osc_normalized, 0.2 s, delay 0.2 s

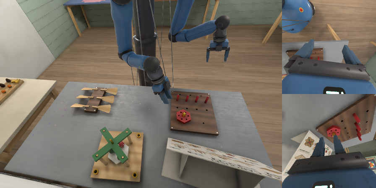R 380 -170 143, 40 20 -89, -45 89 0, 31. L 310 287 173, 19 6 -98, 73 66 18, 94. Base. Camera 717 -487 721, -59 28 -76, 51 86 -8

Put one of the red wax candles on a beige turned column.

[-0.072, 0.244, -0.109, 0.008, -0.022, 0.070, 0.34, 0.000, 0.000, 0.000, 0.000, 0.000, 0.000, -1.00, 0.000, 0.000, 0.000]
